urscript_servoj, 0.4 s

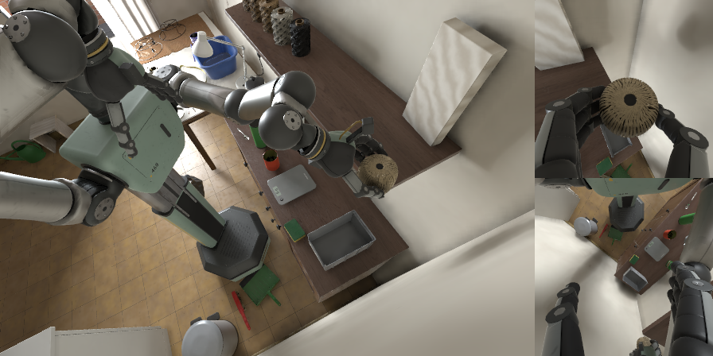R joints 166 19 -126 87 66 115 -153, 329 -69 1653, 0 0 -100, 0 100 0, 126, tips 0 -75 145, 23 74 147, 0 74 147, -23 74 147. L joints 92 -14 -17 44 -73 -99 -166, 777 0 1515, 74 19 -64, 25 -97 0, 67, tips 0 48 145, 23 -33 146, 0 -37 147, -23 -34 146. Torso joints 942. Camera 727 -301 1983, -30 42 -85, 93 33 -17
servoj([2.8975, 0.3394, -2.1986, 1.5155, 1.1583, 2.0060, -2.6648]) # right
rq_move(0) # right
set_thumb([0.000, -0.075, 0.145]) # right
set_index([0.023, 0.074, 0.147]) # right
set_middle([0.000, 0.074, 0.147]) # right
set_ring([-0.023, 0.074, 0.147]) # right
servoj([1.6140, -0.2521, -0.2953, 0.7595, -1.2681, -1.7293, -2.8912]) # left
rq_move(119) # left
set_thumb([0.000, 0.048, 0.145]) # left
set_index([0.023, -0.033, 0.146]) # left
set_middle([0.000, -0.037, 0.147]) # left
set_ring([-0.023, -0.034, 0.146]) # left
set_torso([0.942])

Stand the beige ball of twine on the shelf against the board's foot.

servoj([2.8966, 0.3404, -2.1958, 1.5135, 1.1528, 2.0080, -2.6685]) # right
servoj([1.7058, -0.1130, -0.3692, 0.6487, -1.2433, -1.6373, -2.9024]) # left
rq_move(149) # left
set_thumb([0.000, 0.035, 0.144]) # left
set_index([0.023, -0.027, 0.145]) # left
set_middle([0.000, -0.026, 0.145]) # left
set_ring([-0.023, -0.027, 0.145]) # left
